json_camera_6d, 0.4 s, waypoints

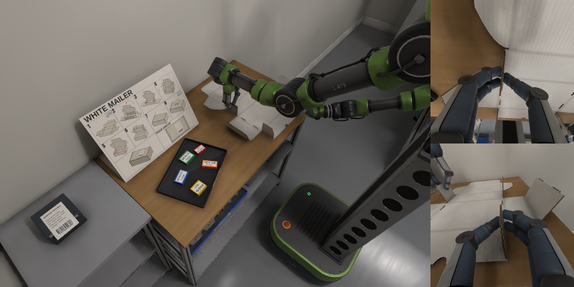R 378 -193 1271, -72 -37 59, 67 -58 46, 0, tips 0 -7 144, 12 7 146, -12 8 146. L 80 -183 1245, 8 68 73, 67 -58 46, 0, tips 0 7 144, 12 -7 146, -12 -7 146. Base. Camera 929, 1 -61 -79
{"right": {"position": [0.378, -0.193, 1.271], "rotation": [-0.173, -0.726, -0.666, 0.674, -0.580, 0.458], "gripper": 0.000, "thumb": [0.000, -0.007, 0.144], "index": [0.012, 0.007, 0.146], "middle": [-0.012, 0.008, 0.146]}, "left": {"position": [0.080, -0.183, 1.245], "rotation": [-0.734, -0.459, 0.501, 0.675, -0.576, 0.461], "gripper": 0.000, "thumb": [0.000, 0.007, 0.144], "index": [0.012, -0.007, 0.146], "middle": [-0.012, -0.007, 0.146]}, "base": [0.000, 0.000, 0.000]}

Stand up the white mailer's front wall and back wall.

{"right": {"position": [0.372, -0.200, 1.269], "rotation": [-0.293, -0.780, -0.553, 0.673, -0.579, 0.460], "gripper": 0.000, "thumb": [0.000, 0.015, 0.130], "index": [0.012, -0.012, 0.136], "middle": [-0.012, -0.010, 0.137]}, "left": {"position": [0.088, -0.181, 1.236], "rotation": [-0.734, -0.571, 0.368, 0.678, -0.577, 0.456], "gripper": 0.000, "thumb": [0.000, -0.017, 0.130], "index": [0.012, 0.013, 0.136], "middle": [-0.012, 0.011, 0.136]}, "base": [0.000, 0.000, 0.000]}
